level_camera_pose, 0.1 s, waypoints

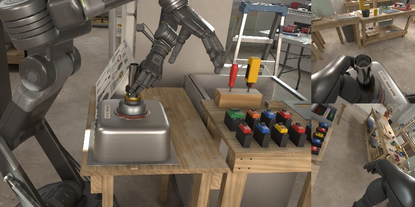R 113 220 756, 0 100 0, 95 0 -30, 96, tips 15 -12 123, 21 106 124, 4 106 125, -13 107 122, -28 104 102. L -46 400 1030, -52 85 -5, -10 -1 99, 58, tips 15 -10 125, 24 -83 125, 7 -84 125, -10 -40 64, -22 -39 59. Base. Camera 623, 3 41 91, 100 -7 0
R528555439500600500595500470096t500500500i500500500m500500500r500500500l500500500 L488600508448585495490499599058t500500500i500500500m500500500r500500500l500500500 B500500500

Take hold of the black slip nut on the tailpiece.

L488600507451585479461499592058r500500501l500499499
